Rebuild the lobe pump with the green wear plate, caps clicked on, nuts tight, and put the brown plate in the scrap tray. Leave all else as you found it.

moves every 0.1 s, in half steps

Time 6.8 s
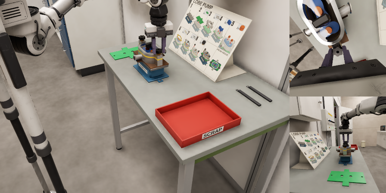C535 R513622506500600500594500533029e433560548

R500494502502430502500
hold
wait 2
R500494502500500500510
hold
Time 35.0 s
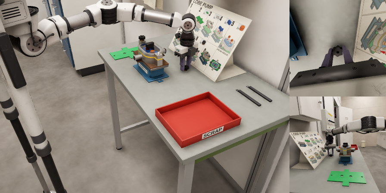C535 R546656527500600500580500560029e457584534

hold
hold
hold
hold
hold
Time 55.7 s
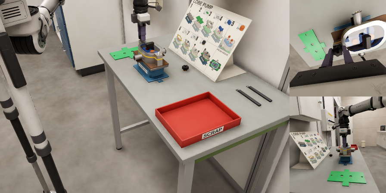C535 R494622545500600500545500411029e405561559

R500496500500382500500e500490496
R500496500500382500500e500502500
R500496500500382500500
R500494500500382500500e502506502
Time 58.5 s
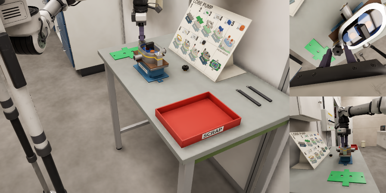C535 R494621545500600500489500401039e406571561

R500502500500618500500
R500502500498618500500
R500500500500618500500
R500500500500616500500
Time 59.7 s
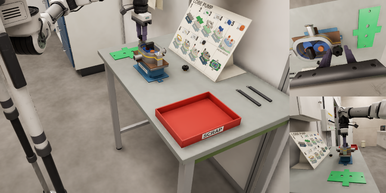C535 R494622545500600500454500589039e407578562

R500500500500524500500
R500500500500504500500
hold
hold
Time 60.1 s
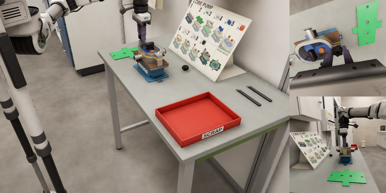C535 R494622545500600500459500591030e407578562

R500500500500492500500
R500500500500452500500
R500500500500408500500
R500500500500386500500
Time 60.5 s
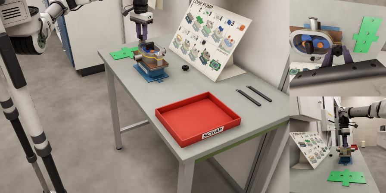C535 R494622545500600500430500571029e407577562

R500500500500382500500
R500500500500382500500
R500498500500382500500
R500498500500382500500
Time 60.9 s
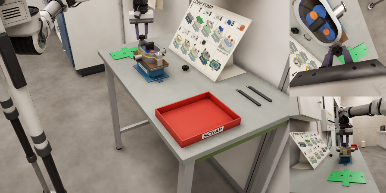C535 R494622545500600500402500481029e406573562

R500498500500382500500
R500498500500382500500e498486498
R500498500500382500500
R500498500500382500500
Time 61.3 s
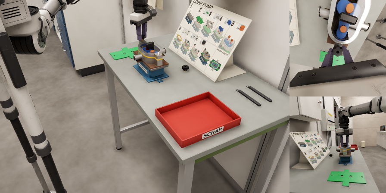C535 R494622545500600500451500413029e405569561

R500498500500382500500
R500498500500382500500
R500496500500384500500
R500496500500384500500
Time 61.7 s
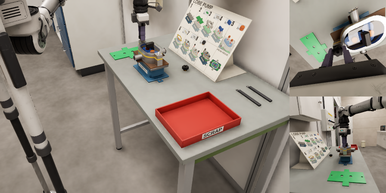C535 R494622545500600500535500406029e405563559

R500496500500382500500
R500496500500382500500e498488496
R500496500500382500500e500506502
R500496500500382500500
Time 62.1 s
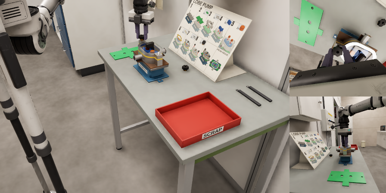C535 R494621545500600500590500457029e405561559

R500496500500382500500e500496498
R500494500500382500500e502502500
R500494500500382500500
R500494500500382500500
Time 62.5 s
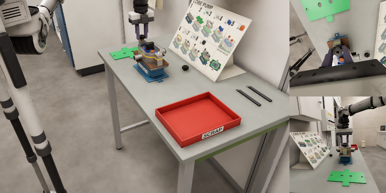C535 R494621545500600500586500551029e405559558

R500494500500390500510
R500494500500430500500e500484494
hold
hold
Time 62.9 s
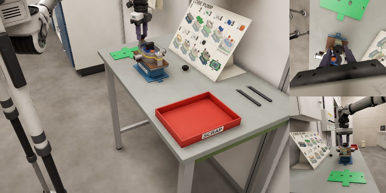C535 R494621545500600500558500582039e405556557

hold
R500502500500500500500
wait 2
R498500500500548500500
R500502500500598500500
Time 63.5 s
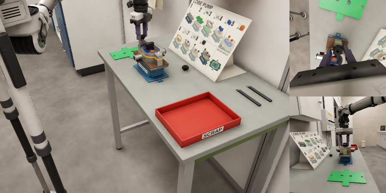C535 R494621545500600500568500573039e405556557

R500502500500616500500
R500500500500618500500
R500500500500618500500
R500502500500618500500
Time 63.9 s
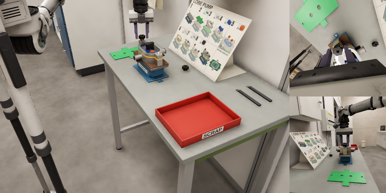C535 R494621545500600500600500506039e405563559

R500502500500618500500
R500500500500618500500
R500500500500616500500
R500500500500616500500
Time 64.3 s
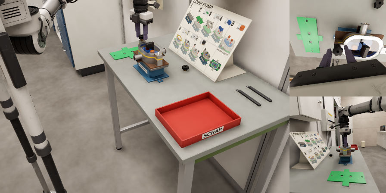C535 R494621545500600500569500427039e406568561

R500502500500618500500
R500500500500618500500
R500500500500618500500
R500502500500618500500
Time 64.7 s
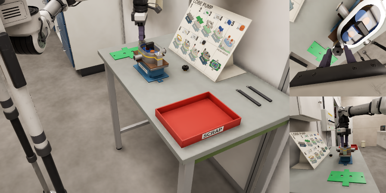C535 R494621545500600500489500401039e406572561

R500502500498618500500
R500500500500618500500
R500500500500618500500
R500500500500616500500
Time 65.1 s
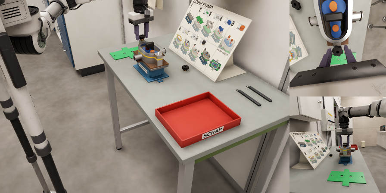C535 R494621545500600500411500455039e407576562

R500500500500616500500
R500502500500618500500e498496500
R500502500500618500500
R500500502500618500500e498498500
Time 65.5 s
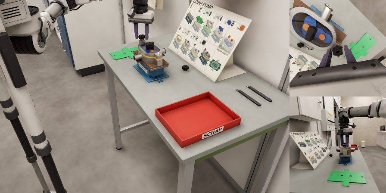C535 R494621545500600500408500539039e407576562

R500500500500618500500
R500500500500610500460
R500500500500568500500
R500500500500524500500
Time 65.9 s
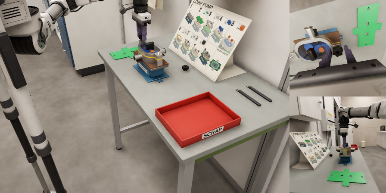C535 R494621545500600500457500590039e407578562

R500500500500504500500
hold
hold
R500500500500492500500
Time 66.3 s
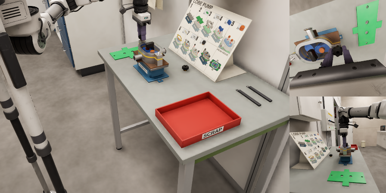C535 R494621545500600500458500591030e407578562

R500500500500452500500
R500500500500408500500
R500500500500386502500
R500500500500382502500
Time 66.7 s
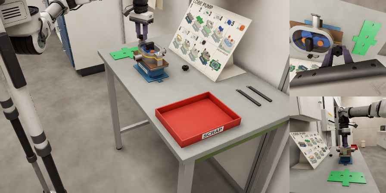C535 R494621545500600500416500555029e407575562

R500500500500382500500
R500498500500382500500e498486498
R500498500500382502500
R500498500500382502500
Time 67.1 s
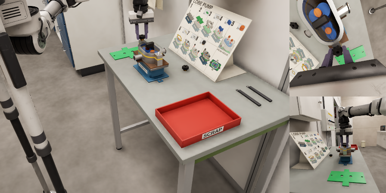C535 R494621545500600500404500471029e406572562

R500498500500382502500
R500498500500382502500
R500498500500382500500
R500498500500382500500
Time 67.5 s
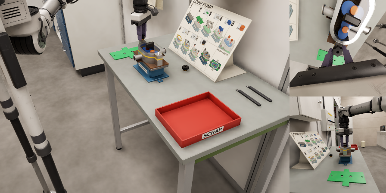C535 R494621545500600500461500408029e405567560

R500498500500382502500e500480494
R500496500500382500500
R500496500500384500500
R500496500500384500500
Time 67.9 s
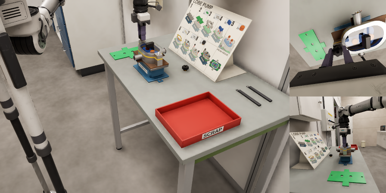C535 R494621545500600500545500411029e405562559

R500496500500382500500e498480494
R500496500500382500500e502500500
R500496500500382500500
R500496500500382500500e500500500
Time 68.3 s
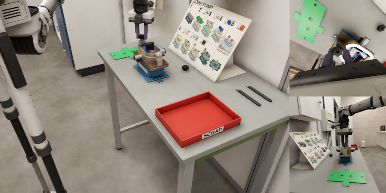C535 R494621545500600500597500477029e405560558

R500494500500382500500e500506502
R500500500500382500500
R500500500500382500500
R500498500500390500500e498476492
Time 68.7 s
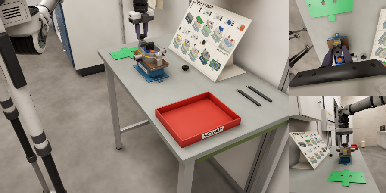C535 R494621545500600500586500551029e405557557

R498500500500432500500
R500502500500474500500
R500500500
hold
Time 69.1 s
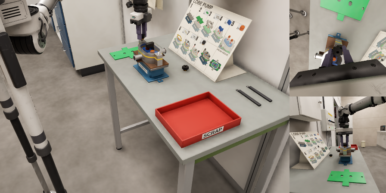C535 R494620545500600500557500582029e405556557

hold
hold
R500490500
R500476500
R502462502e500502500
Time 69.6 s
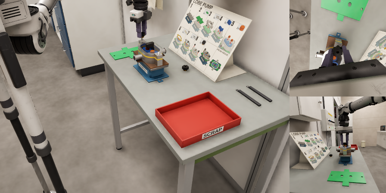C535 R494617545500600500558500582029e405555556

R504458508e504514504
R509474523e508516504
R516496537
R523530553500498500500
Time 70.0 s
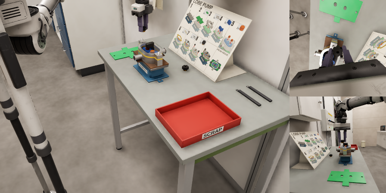C535 R497613551500600500557500582029e406558557

R528556564500496500500
R528576566
R524584560500498498500
R519592549502498498500
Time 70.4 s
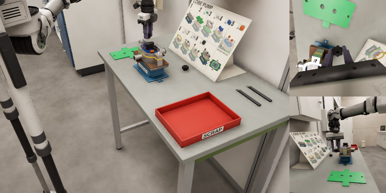C535 R502630564500600499556501583029e412566559

R514596537502498500500e518542505
R509598523e514542505
R505592510500498498500e510538505
R502570504e504532504
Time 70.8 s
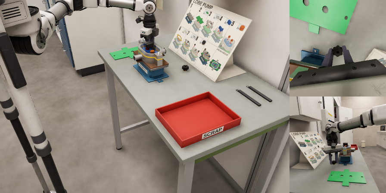C535 R504648568500600500555501584029e415576560

R500546500
R500532498
R500524500
R500512500
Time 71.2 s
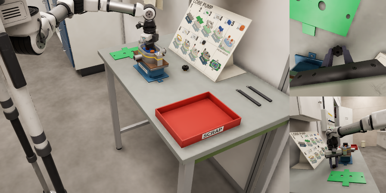C535 R504656568500600500555500584029e415580560

hold
hold
R500508500500500500514
hold
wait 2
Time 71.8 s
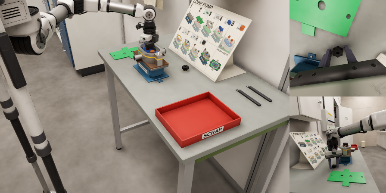C535 R504657568500600500555500584043e415580560

hold
hold
hold
hold
R500482500
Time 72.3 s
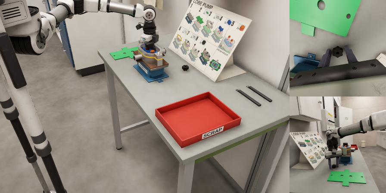C535 R504657568500600500555500584043e415580560

R500458500500502500500
R498428496500506500500
R498406492500512500488
R499396480500528500500
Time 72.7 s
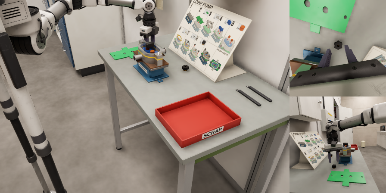C535 R504643568500600500559500581043e414573560

R500398464500548502500
R501410444500576502500
R500426430500598500500
R499442424500610500500
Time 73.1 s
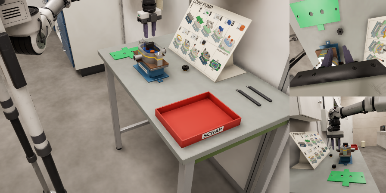C535 R504623557500600500591500541031e413564558

R499450422500614500500
R501452420500614502500
R501454422500612502500
R501456424498610500500e518502495
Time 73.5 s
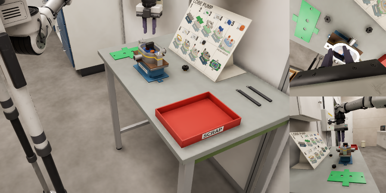C535 R504612540500600501591500459031e415561556

R500462428498604500500e520506495
R500486442500584500500e520510497
R499514458500562502500
R499532478500536502500
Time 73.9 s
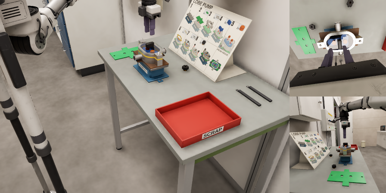C535 R504608528500600501553500415031e419563556

R501538490498514500500
R500524498
R500510500500500500500
hold
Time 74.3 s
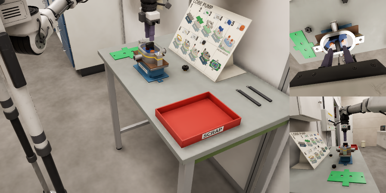C535 R504614526500600500543500410031e420566556

R500500500
hold
hold
hold
R500518500
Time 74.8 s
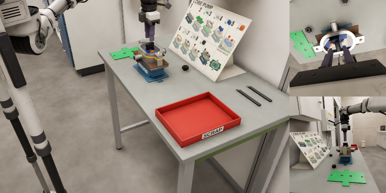C535 R504614526500600500543500410031e420566556

R500536500
R500544500
R500540500
R500534500
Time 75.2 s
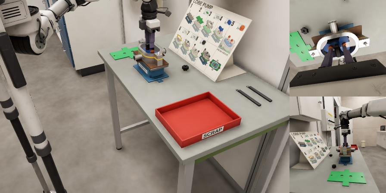C535 R504623526500600500543500410031e420570557

R500524500
R500516502
hold
hold
R500504500
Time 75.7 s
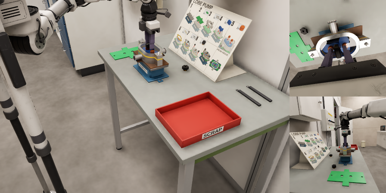C535 R504624526500600500543500410031e419571558

R500494500500500500468
R500492500
hold
hold
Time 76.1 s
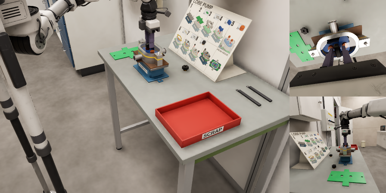C535 R504623526500600500543500410019e419570558

hold
hold
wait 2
R500486502
R500472500
